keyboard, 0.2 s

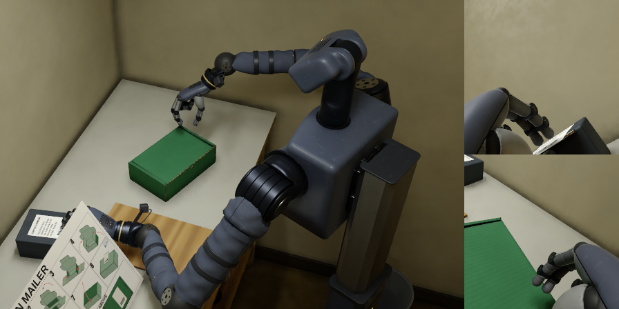R -89 1351 1609, -6 95 -31, -100 -5 2, 32, tips 15 24 124, 24 70 125, 6 70 125, -10 40 66, -21 39 60. L -396 1406 1212, -86 50 11, 49 87 -6, 12, tips 15 -34 124, 24 -60 126, 6 -61 125, -10 -40 66, -21 -39 60. Base. Camera 1486, 3 68 73, 100 -4 0

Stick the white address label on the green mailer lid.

R> x1 L> x9 thumb 0 -2 1 index 0 5 1 middle 0 4 1
